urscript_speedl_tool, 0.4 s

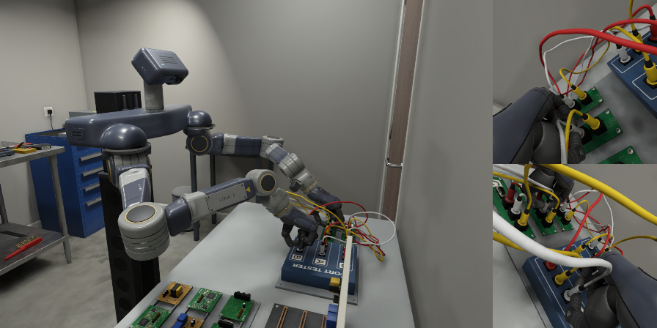R 148 457 804, 1 100 0, 98 -1 17, 0, tips 18 39 103, 18 60 109, 7 45 62, -10 43 56, -22 42 51. L 271 472 962, 11 99 -4, -93 11 34, 0, tips 17 -36 106, 18 -57 109, 6 -45 63, -10 -43 56, -22 -42 51. Base. Camera 508, 0 26 97, 100 0 0

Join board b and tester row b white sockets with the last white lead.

speedl(in_tool([0.000, 0.000, 0.000, 0.00, 0.00, 0.00]), a=5) # right
rq_move(254) # right
set_thumb([0.000, 0.000, 0.000]) # right
set_index([0.000, 0.000, 0.000]) # right
set_middle([0.000, 0.000, 0.000]) # right
set_ring([0.000, 0.000, 0.000]) # right
set_little([0.000, 0.000, 0.000]) # right
speedl(in_tool([0.000, 0.001, 0.001, 0.00, 0.00, 0.00]), a=5) # left
rq_move(255) # left
set_thumb([0.000, 0.000, 0.000]) # left
set_index([0.000, 0.000, 0.000]) # left
set_middle([0.000, 0.000, 0.000]) # left
set_ring([0.000, 0.000, 0.000]) # left
set_little([0.000, 0.000, 0.000]) # left
set_base([0.000, 0.000, 0.000])
